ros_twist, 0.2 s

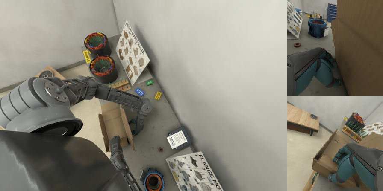R 35 133 59, -1 -5 -100, 25 97 -5, 42, tips 15 19 125, 21 75 125, 4 76 126, -12 76 122. L 170 179 55, -60 31 -74, 29 94 16, 42, tips 15 -19 124, 21 -75 125, 4 -75 125, -12 -76 122. Base. Head 55 69. Camera 192 46 930, 21 30 -93, 82 -57 0

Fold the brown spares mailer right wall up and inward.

right_twist: {linear: {x: 0.000, y: 0.000, z: 0.000}, angular: {x: 0.00, y: 0.00, z: 0.00}}
right_gripper: {position: 0.042}
right_thumb: {thumb_x: 0.000, thumb_y: 0.000, thumb_z: 0.000}
right_index: {index_x: 0.000, index_y: 0.000, index_z: 0.000}
right_middle: {middle_x: 0.000, middle_y: 0.000, middle_z: 0.000}
right_ring: {ring_x: 0.000, ring_y: 0.000, ring_z: 0.000}
left_twist: {linear: {x: -0.045, y: 0.007, z: 0.002}, angular: {x: 0.00, y: 0.00, z: 0.00}}
left_gripper: {position: 0.042}
left_thumb: {thumb_x: 0.000, thumb_y: 0.000, thumb_z: 0.000}
left_index: {index_x: 0.000, index_y: 0.000, index_z: 0.000}
left_middle: {middle_x: 0.000, middle_y: 0.000, middle_z: 0.000}
left_ring: {ring_x: 0.000, ring_y: 0.000, ring_z: 0.000}
cmd_vel: {linear: {x: 0.000, y: 0.000}, angular: {z: 0.00}}
head: {pan: 0.00, tilt: 0.00}
